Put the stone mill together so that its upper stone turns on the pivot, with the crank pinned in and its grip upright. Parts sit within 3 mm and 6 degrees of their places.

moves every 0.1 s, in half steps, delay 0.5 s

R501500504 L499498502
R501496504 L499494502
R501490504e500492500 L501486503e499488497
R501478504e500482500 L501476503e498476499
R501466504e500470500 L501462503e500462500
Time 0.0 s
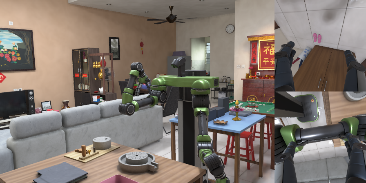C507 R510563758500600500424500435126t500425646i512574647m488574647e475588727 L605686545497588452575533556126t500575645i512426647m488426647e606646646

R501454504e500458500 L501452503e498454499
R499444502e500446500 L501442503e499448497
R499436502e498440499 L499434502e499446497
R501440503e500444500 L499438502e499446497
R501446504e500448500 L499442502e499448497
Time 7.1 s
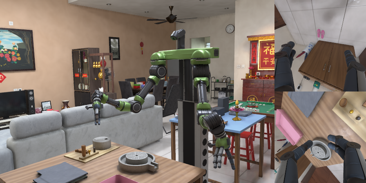C507 R421608682504591459490541591039t500471645i512527646m488527646e489590761 L605631545497588452576533556126t500575645i512426647m488426647e606591646

R479596563533504502500
R486570548527502502500
R491548533518502502500
R498524520
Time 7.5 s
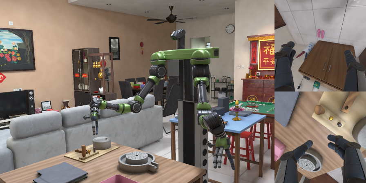C507 R414630693501598482497518598039t500471645i512527646m488527646e489591762 L605631545497588452576533556126t500575645i512426647m488426647e606591646

hold
hold
hold
hold
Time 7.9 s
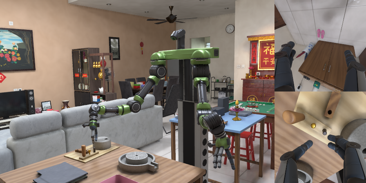C507 R411644703500600499499501600039t500471645i512527646m488527646e488590762 L605631545497588452576533556126t500575645i512426647m488426647e606591646

hold
hold
R501496503
hold
hold
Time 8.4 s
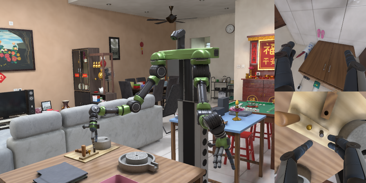C507 R411646704500600500499500600039t500471645i512527646m488527646e488590762 L605631545497588452576533556126t500575645i512426647m488426647e606591646

hold
R501510504t500504500i500496500m500496500
R501522504t500505500
R500538506t500505500i500496500m500496500
R500548506t500505500i500496500m500496500
R500550506t500505500i500496500m500496500
R501546504t500505500i500496500m500496500
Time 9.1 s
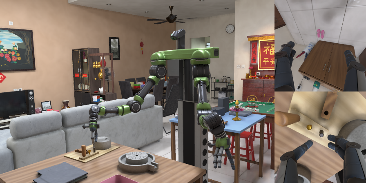C507 R411645704500600500499500600039t500471645i512527646m488527646e488590762 L605631545497588452576533556126t500575645i512426647m488426647e606591646

R501534504500500500500t500505500i500496500m500496500
R501522503t500505500i500496500m500496500
R501512503t500505500i500496500m500496500
R501504503t500505500i500496500m500496500
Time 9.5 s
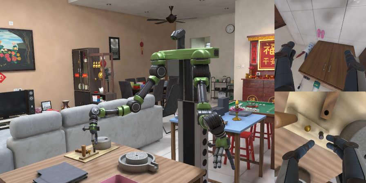C507 R411652704500600500499500600027t500478645i512522646m488522646e488590762 L605631545497588452576533556126t500575645i512426647m488426647e606591646

Rt500505500i500496500m500496500
Rt500505500i500496500m500496500
Rt500499500i500500501m500496500
Rt500499500m500496500
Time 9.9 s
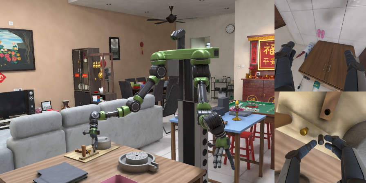C507 R411658705500600500499500600016t500484645i512518646m488518646e487589762 L605631545497588452576533556126t500575645i512426647m488426647e606591646

Ri500500499m500495500
Rt500503499i500497499m500499500
R501494503t500508497i500494498m500498498
R501488503t500509496i500493497m500496497
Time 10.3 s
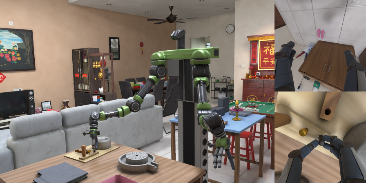C507 R411659705500600500499500600008t500489646i512515647m488513646e487589762 L605631545497588452576533556126t500575645i512426647m488426647e606591646

R502476501t500509496i500492497m500494497
R504462499500498500500t500507497
R517444493500494500500
R530430485498488499500t500507497i500491497
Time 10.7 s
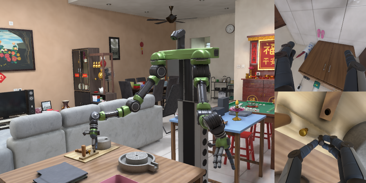C507 R411659705500600500499500600008t500488646i512514647m488511647e487589762 L605631545497588452576533556126t500575645i512426647m488426647e606591646

R554426469498482499500t500509496i500490496m500494498
R576428456498478499500t500510496i500489496m500493498
R597442443501476498500
R609456437501474498500
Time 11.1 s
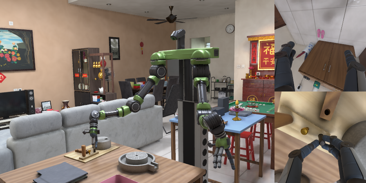C507 R411654704500600500498500600005t500490645i512514646m488509645e488590762 L605631545497588452576533556126t500575645i512426647m488426647e606591646

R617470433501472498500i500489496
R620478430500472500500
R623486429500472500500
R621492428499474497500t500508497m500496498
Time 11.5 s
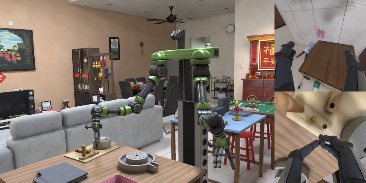C507 R423641697500600499486501599004t500490645i512514646m488509646e494594760 L605631545497588452576533556126t500575645i512426647m488426647e606591646

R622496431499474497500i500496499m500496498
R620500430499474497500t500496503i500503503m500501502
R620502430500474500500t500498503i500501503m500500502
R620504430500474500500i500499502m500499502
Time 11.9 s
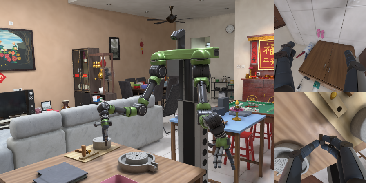C507 R441637686500600500472500596000t500496642i512507644m488505644e503597757 L605631545497588452575533557126t500575645i512426647m488426647e606591646

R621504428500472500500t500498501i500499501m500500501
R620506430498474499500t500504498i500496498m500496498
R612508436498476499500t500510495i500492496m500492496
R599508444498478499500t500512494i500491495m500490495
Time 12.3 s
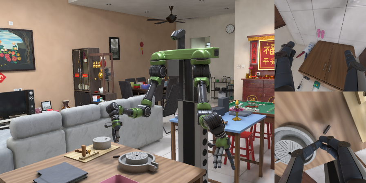C507 R462636673500600500457500590000t500496644i512507645m488506646e511599752 L605631545497588452576533557126t500575645i512426647m488426647e606591646

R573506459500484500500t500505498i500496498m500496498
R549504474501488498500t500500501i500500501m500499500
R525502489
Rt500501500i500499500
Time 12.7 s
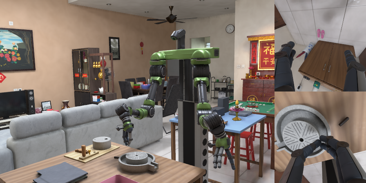C507 R483638660500600500443500582000t500496644i512505646m488505646e518599747 L605631545497588452575533557126t500575645i512426647m488426647e606591646

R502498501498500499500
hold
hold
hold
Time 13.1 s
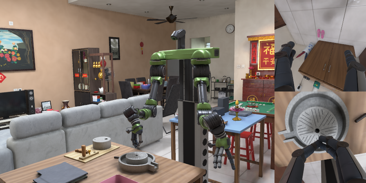C507 R495639653500600501435500576000t500496645i512505646m488505646e521598743 L605631545497588452575533557126t500575645i512426647m488426647e606591646

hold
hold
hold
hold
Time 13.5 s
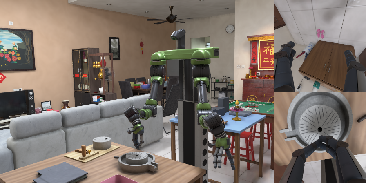C507 R496639653500600500435500576000t500496645i512505646m488505646e521598743 L605631545497588452575533556126t500575645i512426647m488426647e606591646

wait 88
R498496506t500500499i500500499m500499500 L492498512500506500500t500494500i500506500m500506500
R493494508500502500500t500492501i500507501m500507501 L482500523500512500500t500488500i500512500m500512500
R485494514500504500500t500480501i500519501m500515500 L462504546500526500500t500488500i500512500m500512500
R477494520500506500500t500476501i500521501m500519500 L444506568501538498500t500489500i500511500m500511500
R468496527500508500500t500480500i500518500m500520500 L424508591501550496500t500489500i500511500m500511500
R462496534500508500500 L413510604501558496500t500489500i500511500m500511500
R458498537500510500500 L407512610504562495500t500489500i500511500m500511500
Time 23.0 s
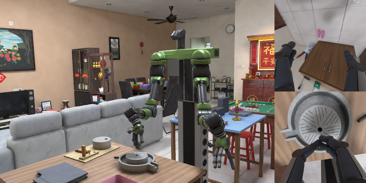C507 R496639653500600500435500576000t500495645i512507646m488506647e521598744 L604631546496588452577533554119t500569646i512433647m488433647e606592648

R458500539500510500500 L404512612504564495500t500489500i500511500m500511500
R460500539500510500500 L405512610503564492500t500489500i500511500m500511500
R460500539500510500500 L405514610503564492500t500489500i500511500m500511500
R459500541500512500500 L404514612503564491500t500489500i500512500m500512500
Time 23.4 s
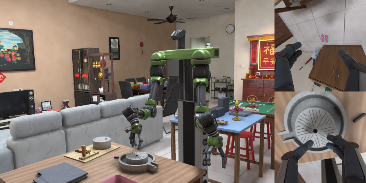C507 R491638657501600500438500579041t500470646i512528647m488527647e519599746 L592633560485588456589532532091t500555646i512447647m488447647e604601661

R461498542499512502500 L402512611502564488500t500497499i500503499m500503499
R460498544499512502500 L402512611502564488500t500488497i500509498m500509498
R463498542500510500500 L402512611502564488500t500498500i500502500m500502500
R462500544500510500500 L403512609502564488500t500489498i500509499m500509499
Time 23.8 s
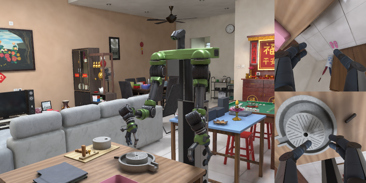C507 R483638663501600500443500582045t500468646i512530647m488530647e518600750 L575635579473590465596527496064t500541646i512460647m488460647e603607676

R465500543500510500500 L403512609502564486500t500501501i500500501m500500501
R464498545500512500500 L401512608501564485500
R466498546500512500500 L402512611501564485500
R468498546500512500500 L402512611501564485500i500499500m500499500
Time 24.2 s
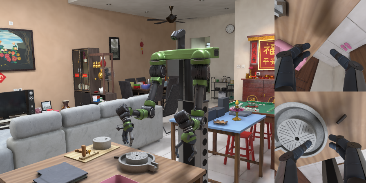C507 R476638670500600500449500586045t500468646i512530647m488530647e517602754 L557638598469593478589520460045t500531644i512469646m488469646e603610687

R468498546500512500500 L402514611501562484500
R468498546500512500500 L400514610499562483500
R469498549502510501500 L400514610499564483500
R471500549502510501500 L400512610497564482500
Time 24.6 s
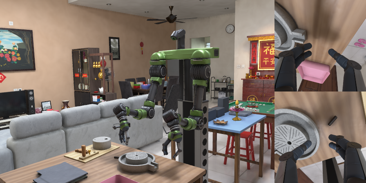C507 R470638677501600500455501589045t500468646i512530647m488530647e516603758 L540640617472595490569513429045t500531645i512469647m488469647e602612694

R473498550499512502500 L400512610497564482500
R473498550499512502500 L402512611497564484500
R475496549500512500500 L404512612497562484500
R477498545502510501500 L411512603496558486500
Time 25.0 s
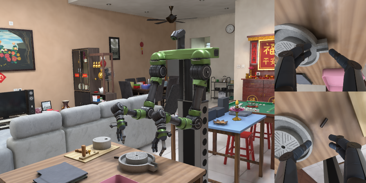C507 R464638685501600500461501592045t500468646i512530647m488530647e515604762 L523643637481598499539507408046t500532645i512469647m488469647e598611696

R481498540500510500500 L420510589496552488500
R486498531 L440508567497540491500
R493498521500504500500 L462504544497526495500
R498498512 L482502523499512497500
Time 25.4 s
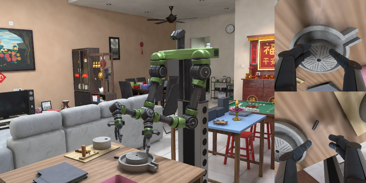C507 R459638694500600499468501595045t500468646i512530647m488530647e516606766 L505646656492600502501502400046t500532645i512469647m488469647e590610699

R503498505502502501500
hold
R503498499
hold
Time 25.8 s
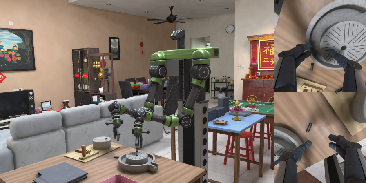C507 R456638700500600499472501596045t500468646i512530647m488530647e516607769 L494647669500600500476500403046t500532645i512469647m488469647e582607701

hold
hold
L504496501
R504498499
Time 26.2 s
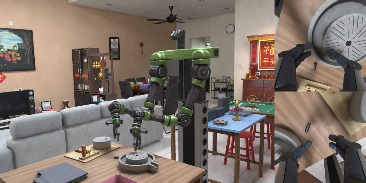C507 R456638700500600500473500596045t500468646i512530647m488530647e516607769 L493648670500600500474500404046t500532645i512469647m488469647e581607701

hold
hold
hold
B500499500
B504492500
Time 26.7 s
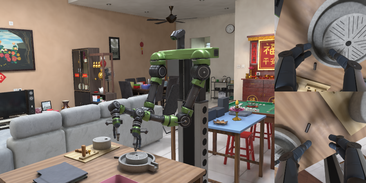C507 R456638700500600500473500596045t500468646i512530647m488530647e516607769 L493647670500600500474500403046t500532645i512469647m488469647e581607701

B510479499
B517466498
L492502506 B522456497
B525450497
B524451497
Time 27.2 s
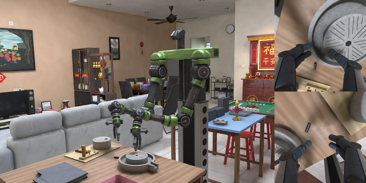C507 R456638700500600500473500596045t500468646i512530647m488530647e515607769 L493647670500600500474500403046t500532645i512469647m488469647e580607702

B520458498
B515469498
B508483499
hold
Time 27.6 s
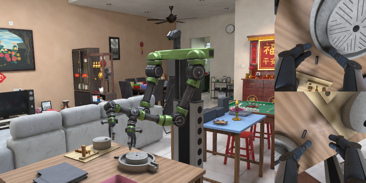C507 R440638708500600500474500596045t500468646i512530647m488530647e497607777 L476647678500600500473500404046t500532645i512469647m488469647e562607709

hold
hold
hold
hold
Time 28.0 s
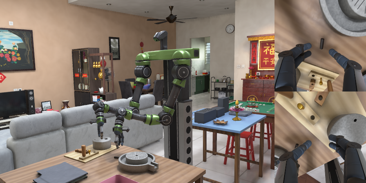C507 R421638717501600500474500597045t500468646i512530647m488530647e483607784 L458647687500600500473500404046t500532645i512469647m488469647e548607716

hold
hold
hold
hold
